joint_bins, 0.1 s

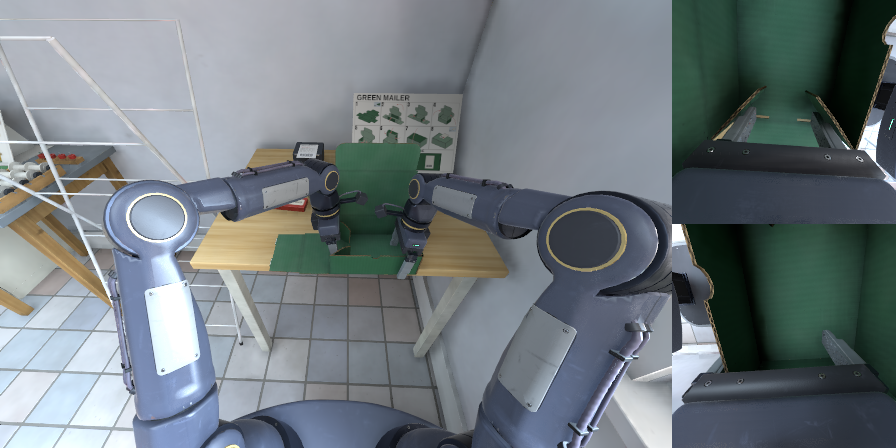R joints -15 30 -7 89 -9 66 -79, 487 -150 818, -4 14 -99, 100 2 -4, 109. L joints -10 41 23 78 -26 70 -50, 511 22 835, 0 -16 -99, -100 -4 0, 79. Torso joints 327. Base. Camera 52 4 1346, 73 3 -68, 4 -100 0

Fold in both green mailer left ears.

128 128 128 128 128 128 128 255 133 119 127 138 127 125 125 176 128 128 128 128
